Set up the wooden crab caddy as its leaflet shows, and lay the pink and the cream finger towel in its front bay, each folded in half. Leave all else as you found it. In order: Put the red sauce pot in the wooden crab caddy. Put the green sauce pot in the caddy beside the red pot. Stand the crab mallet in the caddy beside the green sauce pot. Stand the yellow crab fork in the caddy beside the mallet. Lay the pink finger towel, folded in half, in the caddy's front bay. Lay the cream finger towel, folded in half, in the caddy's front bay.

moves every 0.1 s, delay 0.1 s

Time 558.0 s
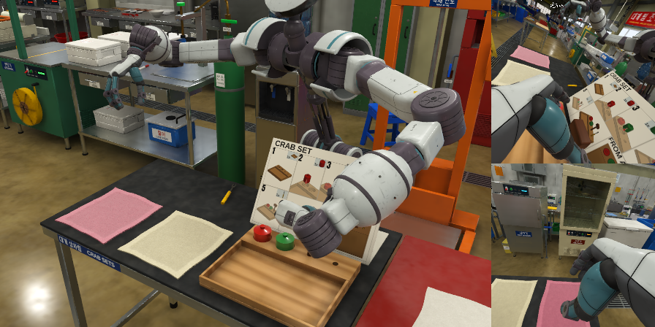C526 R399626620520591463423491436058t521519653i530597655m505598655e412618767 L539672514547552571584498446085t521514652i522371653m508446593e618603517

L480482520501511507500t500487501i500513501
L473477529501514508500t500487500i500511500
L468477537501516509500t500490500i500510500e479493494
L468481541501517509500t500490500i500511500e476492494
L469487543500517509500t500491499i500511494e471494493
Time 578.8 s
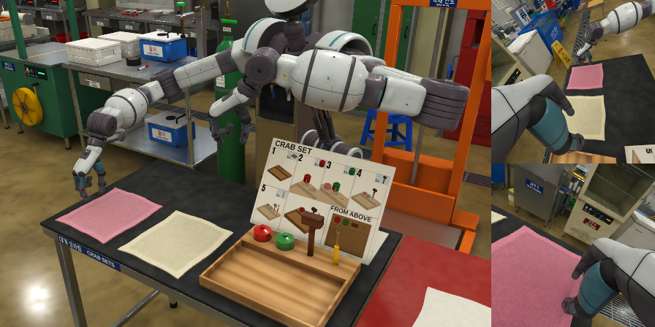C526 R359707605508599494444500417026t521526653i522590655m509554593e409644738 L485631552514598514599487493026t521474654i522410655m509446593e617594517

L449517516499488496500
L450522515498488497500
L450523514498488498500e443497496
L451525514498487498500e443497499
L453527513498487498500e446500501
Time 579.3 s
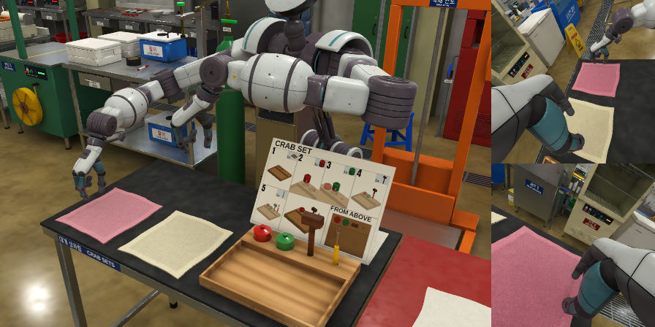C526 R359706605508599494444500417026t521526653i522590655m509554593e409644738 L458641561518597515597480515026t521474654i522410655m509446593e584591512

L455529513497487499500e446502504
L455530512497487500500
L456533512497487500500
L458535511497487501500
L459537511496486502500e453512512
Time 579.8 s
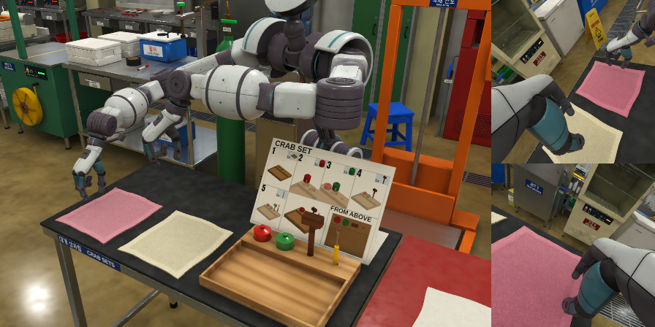C526 R359706605508599494444500417026t521526653i522590655m509554593e409644738 L434656569516597516590479538026t521474654i522410655m509446593e555592516

L461538510496486502500e454513514
L462540510496486503500e457517515
L464542509496486504500e460521516
L466544508496486504500e461523518
L469546507496486505500e464526519
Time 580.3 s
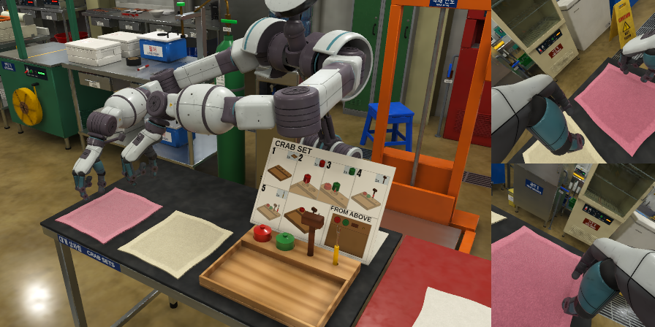C526 R359706605508599494444500417026t521526653i522590655m509554593e409644738 L413676575508599513578486561026t521474654i522410655m509446593e531601524

L472548507496486506500e468529519
L478550506496486506500e473532519
L483549504496486506500e478533518
L489541502496488506500e485528514
L495532500497491505500e491522510
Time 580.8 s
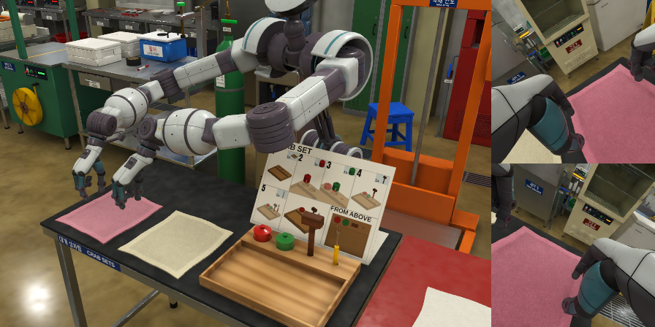C526 R359706605508599494444500417026t521526653i522590655m509554593e409644738 L399700580496600508561496579026t521474654i522410655m509446593e515616535

L499518498
hold
hold
hold
hold
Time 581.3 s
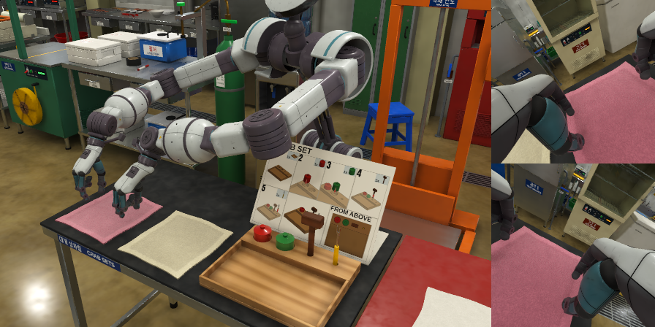C526 R359706605508599494444500417026t521526653i522590655m509554593e409644738 L398706579492599506557500583026t521474654i522410655m509446593e512621538

hold
R500509499 L500510500500499500500
R500518498 L500519501
R500524498 L501524501e498512504
R499520499 L500520499e498508503
R500512500 L500511499
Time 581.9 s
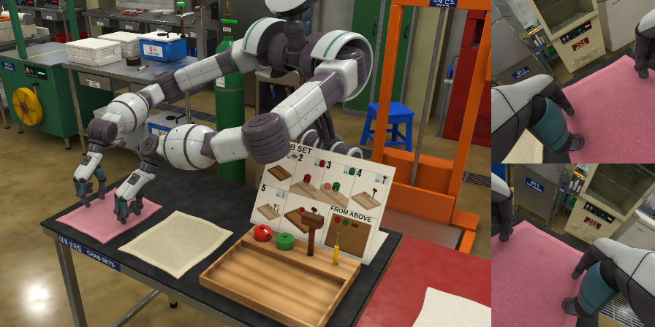C526 R359714605509599494444500417026t521526653i522590655m509554593e410647736 L398714580492599506556500583026t521474654i522410655m509446593e512625539

L500504501
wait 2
Rt500501500i500498500 L500504500t500497500i500502500
Rt500505500i500494500 Lt500494500i500505500
Li501505500
Ri501494500 Li501506500
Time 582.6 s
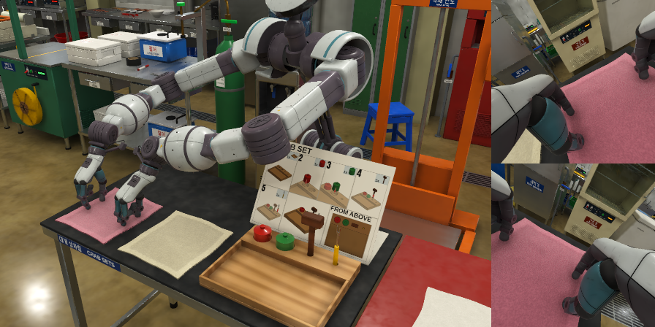C526 R359715605508599494444500417025t521527653i522590655m509554593e410648736 L398715580492599506556500583025t521473654i522410655m509446593e512626539

Rt501505500i501493500 Lt500499500i501506500
Rt501505500i501493500 Li500506500
Rt501501500i501493500 Li500507500
Ri501492499 Li501508499
Ri501492499 Li501506499
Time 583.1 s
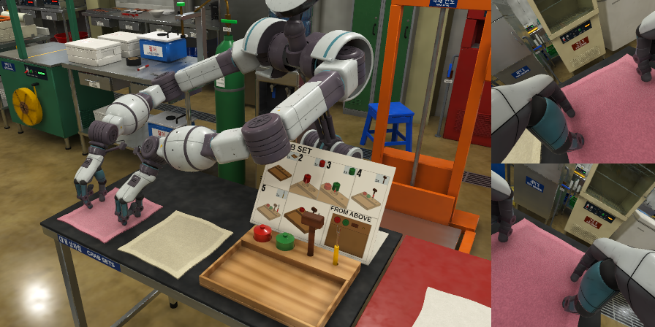C526 R360715605508599494444500417020t521528654i523583656m509554593e410648736 L398715580492599506556500583023t521473654i522414656m509446593e512626539

Ri501492499 Lt500491498i501508498m500500499
Rt500501500 Lt501486497i502511497m500500496
Ri500495500 Lt501482496i502514496
Ri500495500 Lm500500496
Ri500495500 Lm500500496
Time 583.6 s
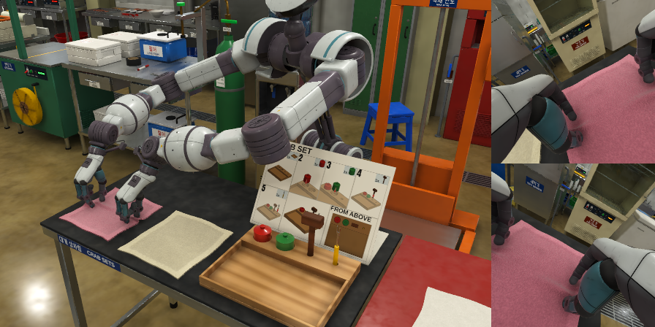C526 R359715605508599494444500417016t521528654i524575655m509554593e410648736 L398715580492599506556499583009t522466652i524427653m509446590e512626539

Ri501493500 Lt501493499i501503500m500500496
Ri501493500 Li500503500m500500496
Ri501492499 Lt500493499i500504500m500500496
Ri501491498 Lt500492498i500505499m500500496
Rt500507499 Lt501491498i501506498m500500496
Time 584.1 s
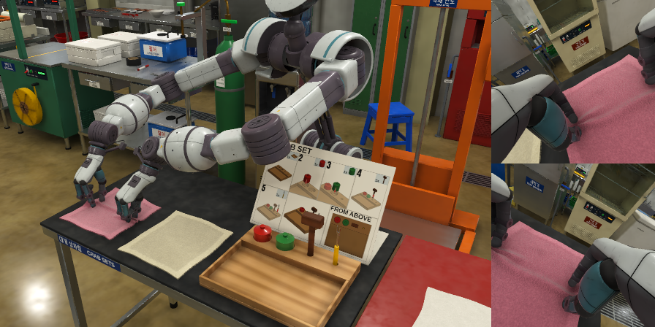C526 R359715605508599494444500417014t521527654i524569656m509554593e410648736 L398715580492599506556500583000t522459651i525432652m509446584e512626539

Rt501513498i502490497m500500497 Li501506498m500500497
Rt501519496i502486495m500499496 Lt501491498m500499497
Rt501519496i502486495
Rt501515497i502489496m500500496 Li501506498m500499499
Rt501515497m500500496
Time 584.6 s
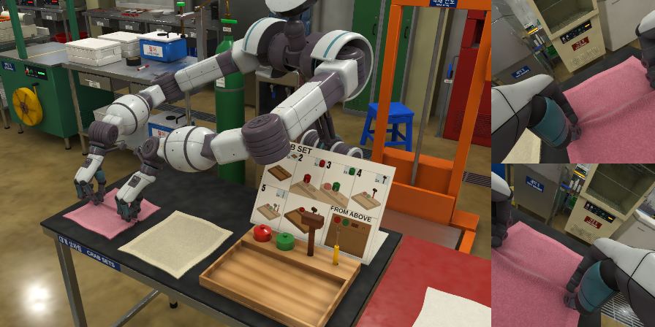C526 R360715605508599495444500417000t522535653i526558653m509554589e410648736 L398715580491599506556500583000t522458652i525433652m509445579e512626539

Rt501516497i502490496m500500496 Li501507498
Rt501516496m500500496 Lt500491498
Rt501516496m500500496
Rt501516496m500500496 Lt500490498i501507498
R499503499m500500496
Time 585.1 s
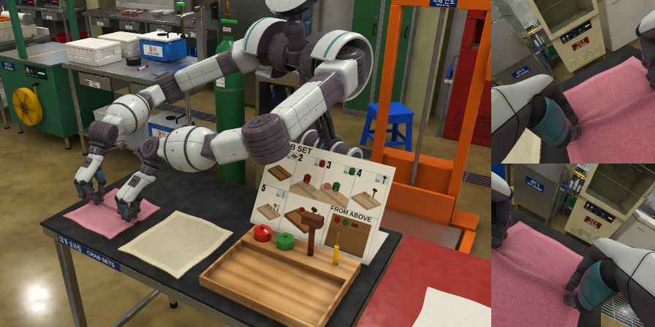C526 R360715605508599495444500417000t522536653i527557653m509554583e410648736 L398715580491599506556500583000t522458652i525434653m509445579e512626539

Rm500501497 Li501508498
Lt501489497
Rm500502499 Li502509497
Lt501488497i502509497
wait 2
R498492498 L500492500t500487496i501510496
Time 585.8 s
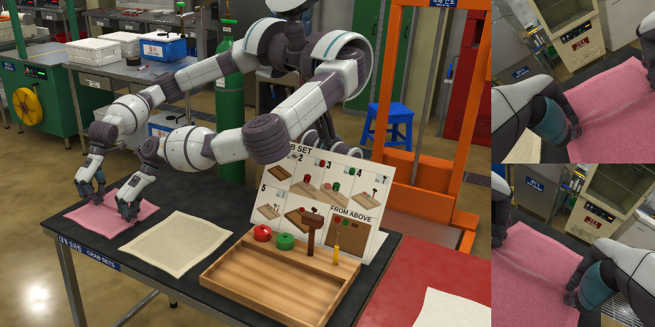C526 R360715605508599495444500417000t522536653i527557653m509556579e410648736 L398715580491599506556500583000t522457653i526434654m509445579e512626539

R498480497 L500480501
R498465497 L500465502e501480495
R500456498 L501456502e501474494
R501447499 L502448502e503471493
R505446499 L505446499e506471492
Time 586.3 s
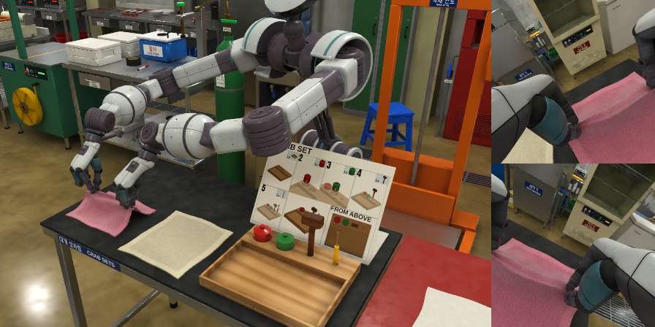C526 R359699604508600494444500417000t522537653i527557653m509556579e408643737 L398699580491599506556500583000t522456653i525434653m509445579e512619537

R514450492501500499500 L514449493501500499500e516472486
R527459485502500498500 L526459486502500499500e527476481
R540475478503499498500 L540475479503500498500e539485476
R547486474503499498500 L548487474503500498500e547491475
R551498473503500498500 L552498473503500497500e551496476
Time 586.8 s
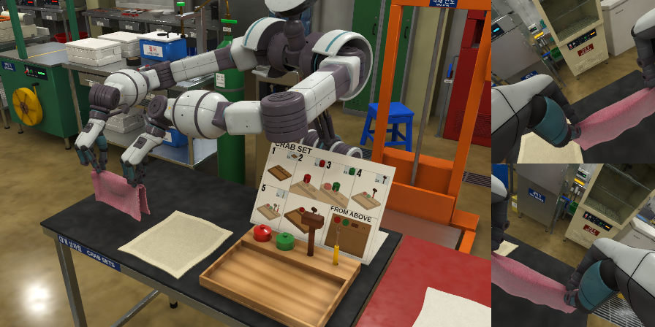C526 R372678597510599496444503417000t522537653i527557653m509556579e405634734 L411678574492599508556498583000t522456653i525434653m509445579e523606528

R550498473503500498500 L551498473503500498500e553496478
R550500473503500498500 L551500474503500498500e555497481
R551500473503499498500 L551501474504500497500e556498484
R551497473503499498500 L551499473504500497500i502510497e557496487
R551501474503500497500 L552500474503500497500e558497489
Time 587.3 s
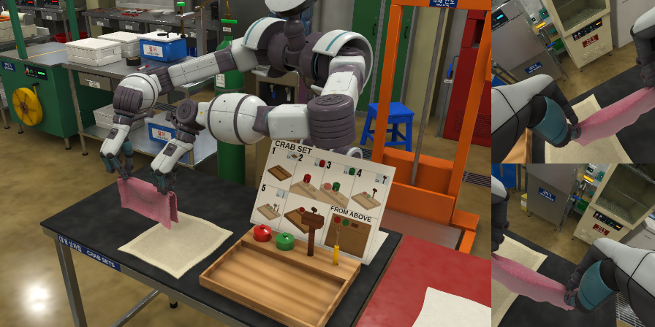C526 R398677582513599501445509417000t522537653i527557653m509556579e405636720 L438677559496599513555491583000t522456653i525434653m509445579e552604516

R551500473503500498500 L552500474503500498500e558498493
R550498473503500498500 L551499474503500498500i501511496e560497496
R551498473503499498500 L551499474503500498500t501488496e561497499
R551501474504499498500 L552500474503499498500e559498503
R551500473503500498500 L551500473503499498500i502511496e559499506
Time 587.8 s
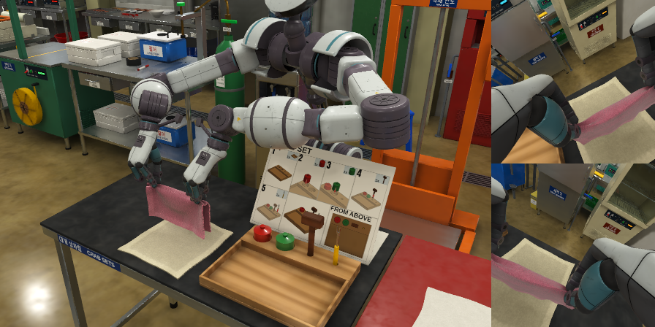C526 R426677567517598507446515417000t522537653i527557653m509556579e406639700 L465677545499598518555486582000t521456652i525434654m509445579e584603512

R550498472503500498500 L551498473503500497500e559497509
R550500473503500498500 L551499474504500497500e558498512
R550499474503500498500 L551499474503500498500e558498515
R551500474503500498500 L551500474503500498500e556500518
R551500473503499498500 L551499474503500498500e554500520
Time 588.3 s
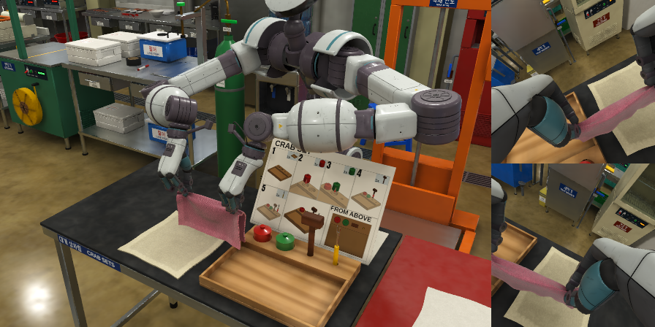C526 R452677553521597512446522419000t522537653i527557653m509556579e413640677 L492677530503597523554479582000t521455652i525434654m509445579e616602516

R551498473502499499500 L551499474503500498500e551499522
R551502474503500498500 L552501474503500498500e548501524
R550496473502500498500 L551497473503499498500
R551499474503500498500 L551499474503499498500
R551500474 L551500474503500498500
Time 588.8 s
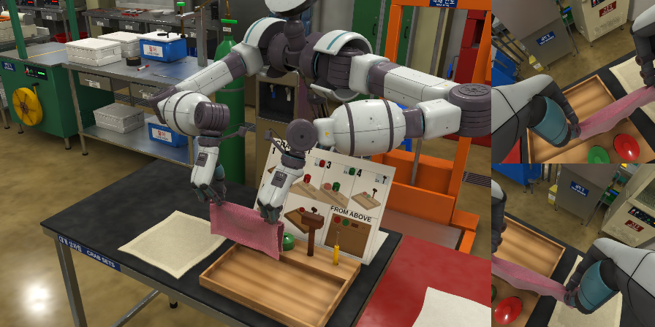C526 R479676538524595517448528419000t522537653i527557653m509556579e425640653 L519676516506596529552473581000t521455652i525434654m509445579e643602528

R550499473502500499500 L551499474503500498500
R549499474503499498500e527479462 L550500474503500497500
R546499476e521463465 L547500476
R537498480501500499500e517461472 L538499480502500498500
R527499486501500499500e514471480 L528499486
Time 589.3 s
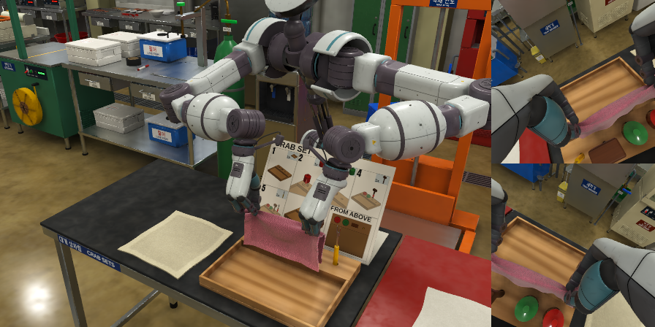C526 R505675524526594522449533421000t522537653i527557653m509556579e439631632 L544676502509594533551467579000t521455652i525434654m509445579e661602541

R513500493e507485490 L514500493
R503500498e501495498 L504500498
hold
hold
hold
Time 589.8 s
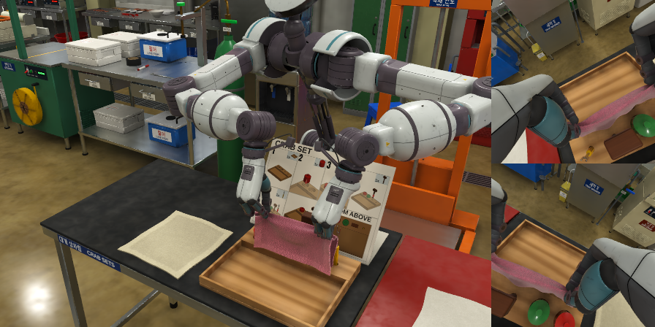C526 R510675521527594523449534421000t522537653i527557653m509556579e443623626 L550675499510594534551466579000t521455652i525434654m509445579e665602544

hold
L501500500
R500500500 L501500500
hold
hold
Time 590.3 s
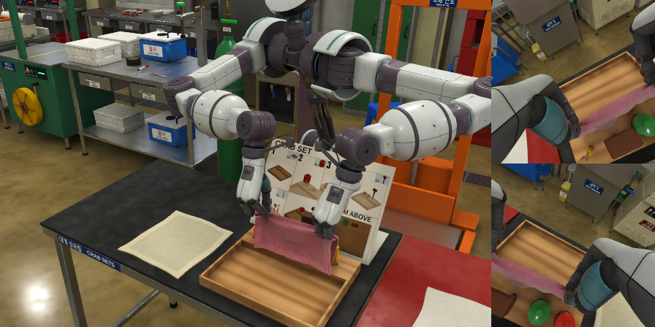C526 R510675521527594523449534421000t522537653i527557653m509556579e443623626 L550675499510594534551466579000t521455652i525434654m509445579e665602544

hold
hold
hold
hold
hold
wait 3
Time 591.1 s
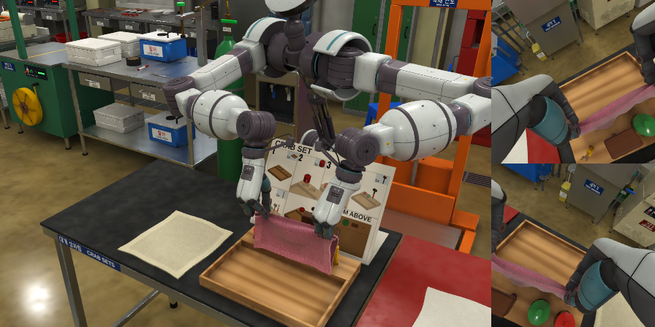C526 R510675521527594523449534421000t522537653i527557653m509556579e443623626 L550675499510594534551466579000t521455652i525434654m509445579e665602544

hold
R501501500 L500502500
R503510504500501499500e498498501 L502511504
R504520506e497502503 L504521506
R500528502 L501528502
R497531495 L497530494e493504492
R493531489 L493530487
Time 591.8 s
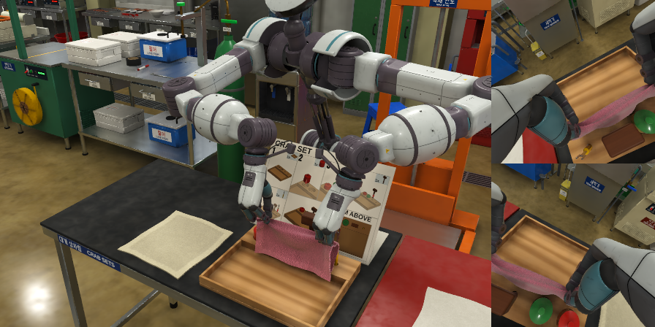C526 R511683523528593523449534421000t522537653i527557653m509556579e442624627 L551683500510594534551466579000t521455652i525434654m509445579e665602544

R491529484 L490528483
R489525482 L489526482
R488525482 L489525483
R489525483 L489524483
R489524482 L490524482
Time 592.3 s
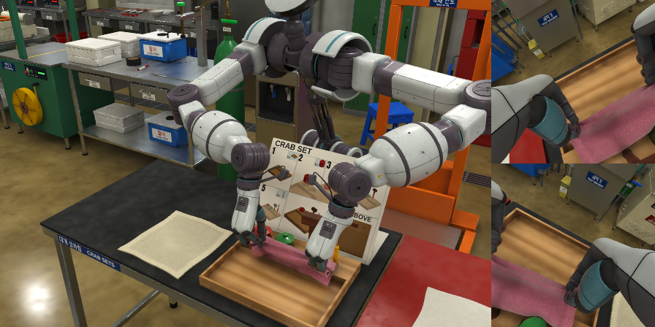C526 R506698515528593523449535421000t522537653i527557653m509556579e447631625 L545698492510593535551465579000t521455652i525434654m509445579e656603537

R488521480 L488521479
R487519479 L488518478
R486514478 L487513478
R486510478 L487510478
R487506479 L487507478
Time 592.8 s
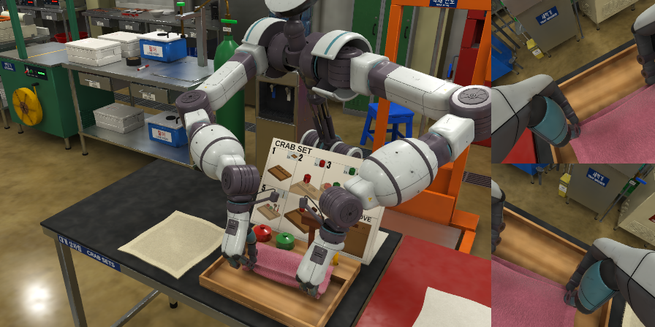C526 R499708504528593523449535421000t522537653i527557653m509556579e455634620 L539708482510593535551465579000t521455652i525435654m509445579e645605529

R488506481 L488505480
R492503488 L493502488
L498501496
hold
hold
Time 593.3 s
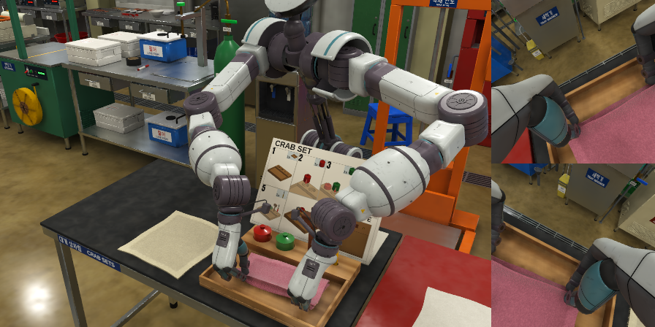C526 R494711497528593523449535421000t522537653i527557653m509556579e461634616 L534711474510593535551465579000t521455652i525435654m509445579e637606525

hold
hold
R499501499
R499501499 L499500500
L499500500
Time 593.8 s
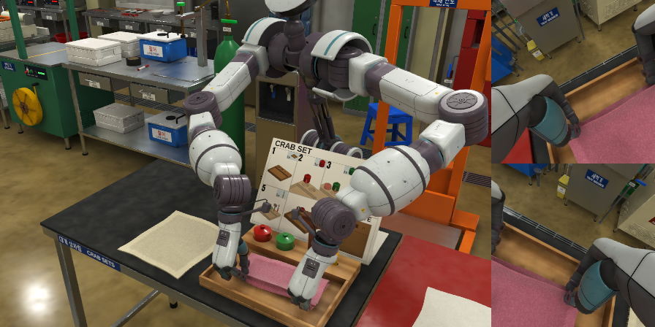C526 R494711497528593523449534421000t522537653i527557653m509556579e461634617 L534711474510593534551466579000t521455652i525435654m509445579e638606525

hold
hold
Rt501514497i501492497m500500501 Lt501490497i501509496m500500501
Rt500508498i498505501m500499506 Lt501497499i500500499m500501506
Rt500502500i497517503m500500507 Lt500505501i498490501m500499509
Rt500499500i497516501m500498510 Lt500508501i498487501m500501512
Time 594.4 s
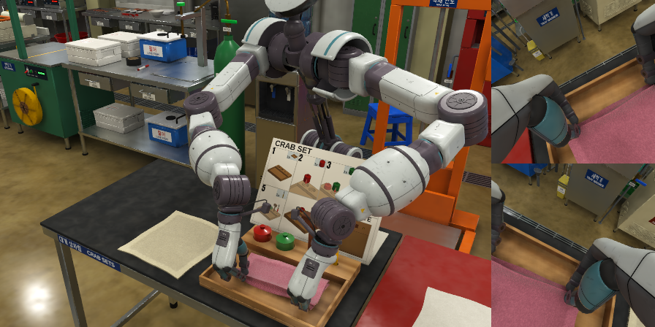C526 R494711497528593523449534421000t521538653i527559653m509555582e461634616 L534711474510593534551466579000t521455652i525433654m509445582e637606525

Ri497523501m500499509 Lt500510501i498486501
Ri498514499 Lt500506500i499493500m500500503
Ri499508500 Lt500502500i500498500m499500502
hold
Ri500499500
hold
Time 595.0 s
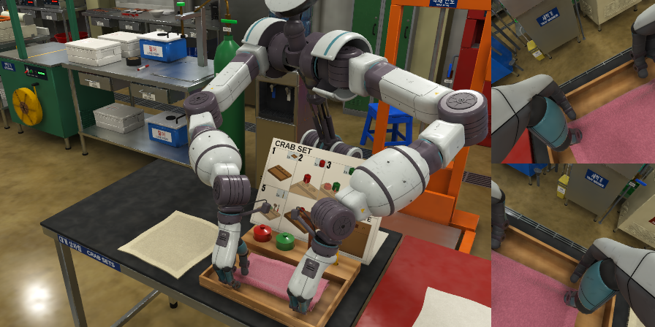C526 R494711497528593523449534421010t522537653i523580655m509554592e461634616 L534711474510593534551466579010t521464653i523420655m508446593e637606525

hold
hold
hold
R500500501
L500499500
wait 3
R500490500 L500491500
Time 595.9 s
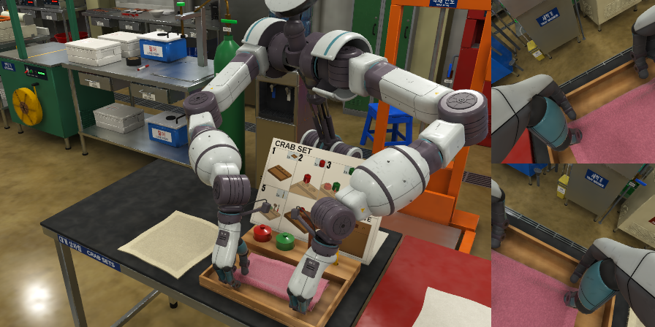C526 R494711497528593523449534421010t522537653i523580655m509554592e461634617 L534710474510593534551466579010t521464653i524420655m508446593e637606525

R500479500 L500480500
R500468500 L500469501
R499464502t500498500i500502500 L498464503t500502500i499498500
R490463510499500501500t500495500i499505500e479485509 L489463510499500501500t500506500i499494500
R479467520498500502500t500491500i499508500e465489519 L478467519498500502500t500509500i499491500
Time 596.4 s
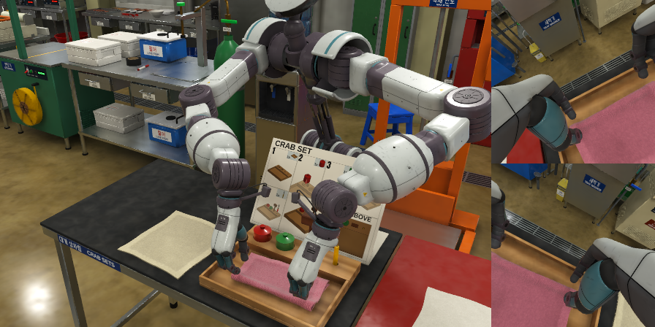C526 R493697497528594522449534421011t521536653i523580655m509554592e457628617 L533697475510594534551466579011t521464653i523420655m508446593e641604527

R467481529497500502500t500491500i499509500 L468481527497500502500t500509500i499491500
R461495535496500502500 L461495533496500502500e489498493
R459503537496500502500 L458503535496501502500e482498490
R460505537496500502500 L459503534495501503500e482498490
R461505537496500502500t500499500 L461505534496500503500
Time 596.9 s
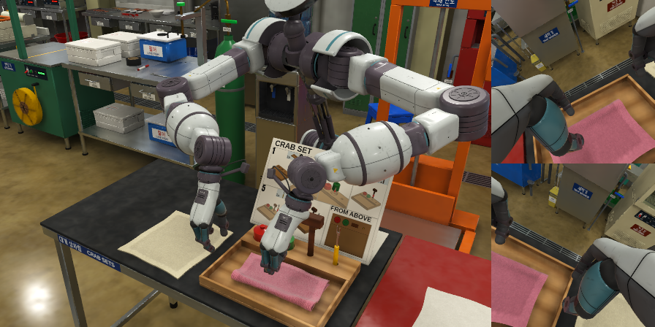C526 R475691514523596515447525419025t521526653i522590655m509554593e436626633 L515691491506596527553474581026t521474653i522410655m508446593e637603525

R462504537496500503500 L460504534496500503500
R461503537496500503500 L460504535496500503500
R461504537496500503500 L460503535495500503500
R460504537496500502500 L460504535495501503500
R461504537496500502500 L459504535495501503500e464502487
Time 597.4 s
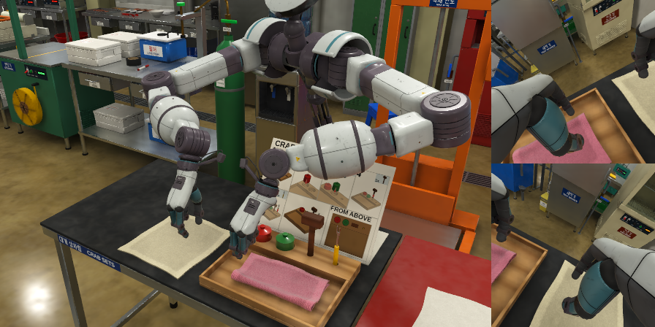C526 R455693534517598506446515417026t521526653i522590655m509554593e417627658 L494693509500598518554485583026t521474653i522410655m508446593e624605519

R461504537496500503500 L460504535496500503500
R461504537496500503500 L460503534496500503500
R460503536496501503500 L460504535496500503500
R462506536496501502500 L461506534495501503500e455507492
R466513532496500502500 L465513531495501503500
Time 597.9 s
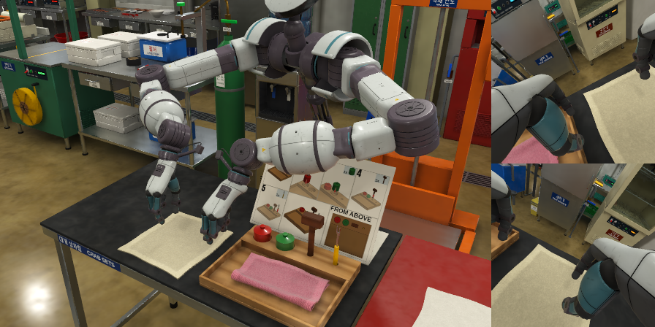C526 R434695554511599498444505417026t521526653i522590655m509554593e406627684 L473695528494599511555494583026t521474653i522410655m508446593e602608514

R471521527497500502500 L471521525496500502500
R482526517 L482527516
R492523507499500501500 L492524506499500501500
R499515501 L499515501
hold
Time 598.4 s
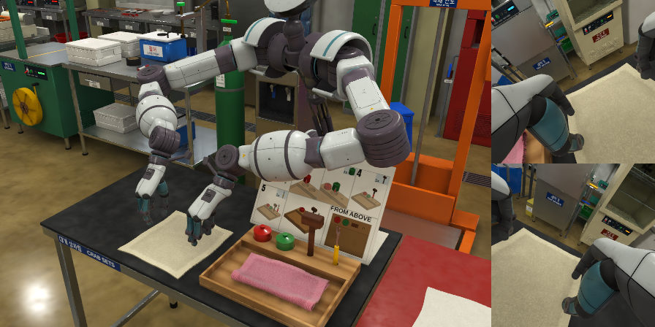C526 R424706564509599494444500417026t521526653i522590655m509554593e404632700 L463706538492600506555500583026t521474653i522410655m508446593e585615513

hold
hold
hold
hold
R501510499 L500510500e497501500
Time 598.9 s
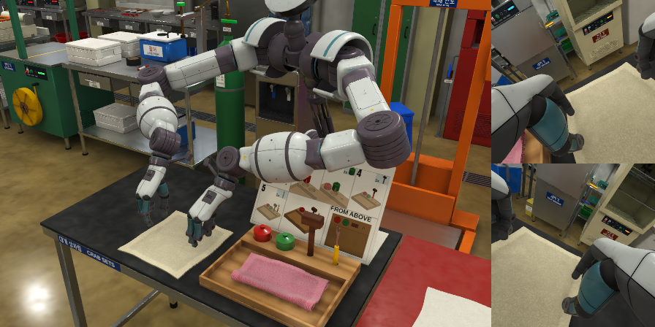C526 R424706564509599494444500417026t521526653i522590655m509554593e405633700 L463706538491599506555500583026t521474653i522410655m508446593e585616513

R501519499 L500519500e494506501
R501524500 L500524500e495509501
R500520500500500500500 L500522500
R500513500 L500513500
hold
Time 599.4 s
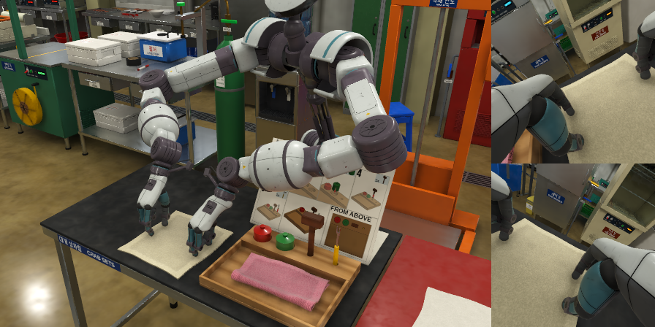C526 R424715563509599494444500417026t521526653i522590655m509554593e406637700 L463715538491599506555500583026t520474653i522410655m508446593e583619513

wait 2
Rt500501500i500498500 Lt501499501i500502500
Rt500505500i500495500 Lt500496500i500505500
hold
Ri500494500 Lt500495500i500506500
Rt501504499i501495499 Li501507500
Rt501510498i501490498m500500498 Lt500499500i500503499
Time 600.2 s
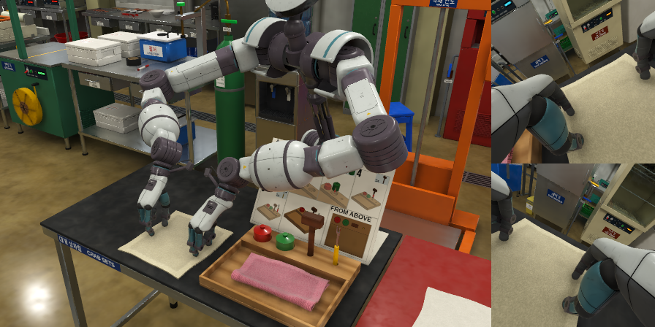C526 R424715563509599494444500417024t521527654i522589655m509554593e406637699 L463715538491599506555500583024t521473653i522410655m508446593e583619513

Rt501515497i502484497m500499496 Lt501492499i501509498m500500498
Rt501517497i502485497 Lt502486497i502514497m501501496
Rm500500496 Lt502483497i502516497
Rt501511498i501494498m500500496 Lm500500496
Rt501510498i501495499m500500496 Lt501490498i501507499m500500496
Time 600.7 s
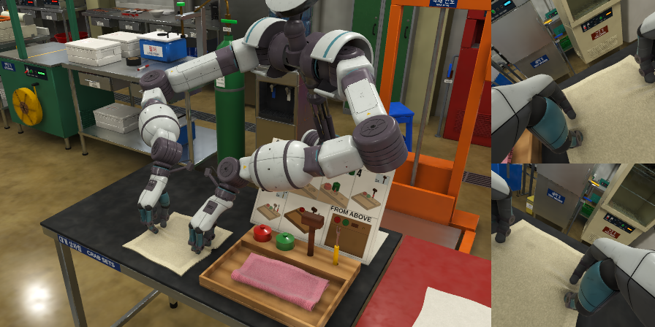C526 R425715564509599494444500417007t521537652i524574652m509553588e406637699 L463715538491599506555500583010t522465652i524423653m509447590e583619513

Rm500500496 Lt501491498i501505499m500500496
Rt501508499i501496500m500500496 Li501505499m500500496
Rm500500496 Lt500493499i501505499m500500496
Rt500507499i500496500m500500497 Li501506499m500500496
Rt500508498i500495499m500501497 Lt499495499m500500496
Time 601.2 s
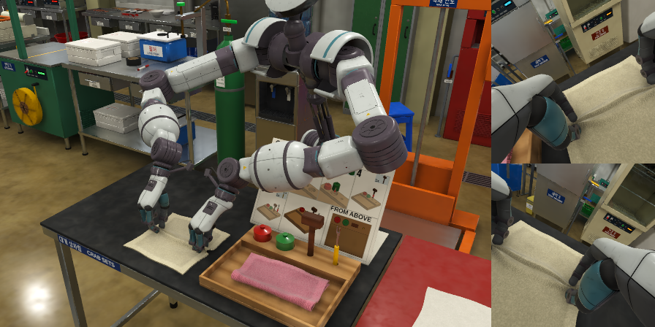C526 R424715564509599494444500417000t522543651i525570652m509554582e406637699 L463715538491599506555500583000t523455651i525429652m509446584e583619513

Rt500509498i500495499 Lt499494499i500506499m500499497
Ri501495499m500502499 Li501507498
Rt501510498i501495499m500501499 L500502500t500493498m500498499
Ri501494498 Li501508498
Rt501510497i501493498 Lm500499499
R499501499t501511497 L500501500t499493498
R499493499 L500492500i501508497
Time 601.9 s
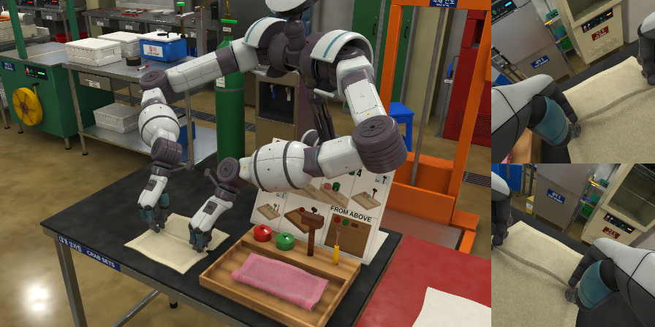C526 R425715564509599494444500417000t522544652i525568653m509555578e406637699 L463715538491599506555500583000t523454651i525430653m509444579e583619513

R499482499i501493498 L500481500t500492498
R499468499 L499468500i502508497e506484498
R500459500t500511497i501492498 L500460501e505480498
R501452500i501491497 L500452500e507478498
R503451499 L503450500i501509497e511477498
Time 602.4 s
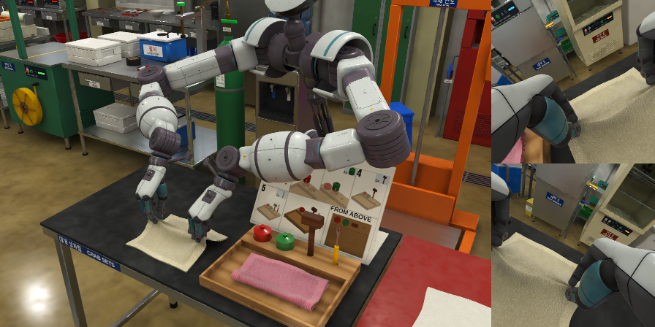C526 R424703563508599494444500417000t522546652i525569653m509555578e404631700 L463703538491599505555501583000t523453651i525431653m509444578e585614513

R510450495502500499500t501511497i502490497 L510450495502500499500e519477500
R519455490503500498500 L519455491503500498500e530479501
R532467484504499498500 L532467485504500498500t499491497e540485505
R542480480505499497500t501512496i502489496 L543481480505500497500e550490508
R547489477505500497500 L548490477505500497500e556492511
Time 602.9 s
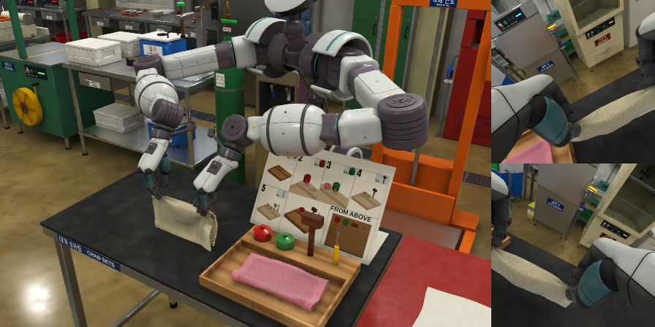C526 R432680560511599497445503417000t522547652i525569654m509555578e403619694 L471679535493599508555497583000t523453652i525431653m509444578e598603513

R548495476505500497500 L549495477505500497500
R549498476506500497500 L548497478506500497500
R548497477506500497500 L548497478506500496500
R548497477505499497500 L549497478505500496500
R548497477505499497500i501489496 L549497478505499497500
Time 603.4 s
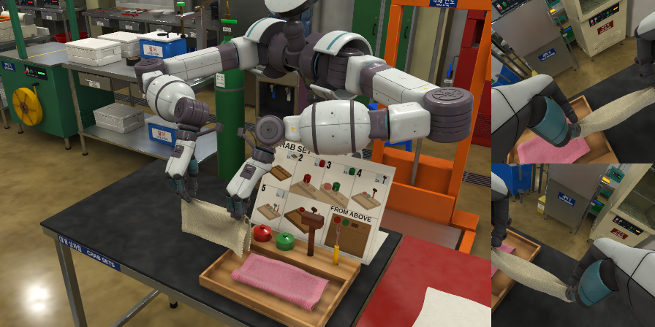C526 R457676547516598507445515418000t522547652i525569654m509555578e410617670 L496676522499598518555486582000t523453652i525431653m509444578e626602520

R548497477505500497500 L549498478505499497500
R549497477505500497500 L549498477506500496500
R548497478505500497500 L548497477506500496500
R547497478505500497500 L548497478505500497500
R546497478504499496500 L547497479505500497500
